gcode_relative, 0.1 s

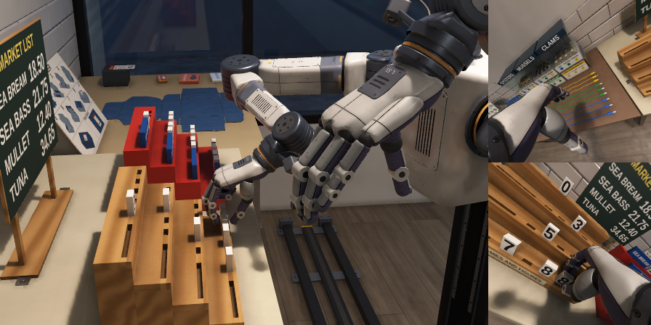R 503 -86 69, 20 -5 -98, 96 -21 21, 22, tips 15 28 124, 24 66 125, 7 65 125, -10 40 66, -21 39 59. L 511 432 364, 0 0 -100, -100 0 0, 96, tips 15 12 123, 21 -106 124, 4 -106 125, -13 -107 122, -28 -104 102. Camera 778 891 620, -28 -88 -39, -95 31 -1

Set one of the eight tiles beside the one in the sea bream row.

T1 G91 G1 X-0.5 Y-0.6 Z-0.8 A0.0 B0.0 C0.0 S22.5
T2 G91 G1 X0.0 Y0.1 Z0.0
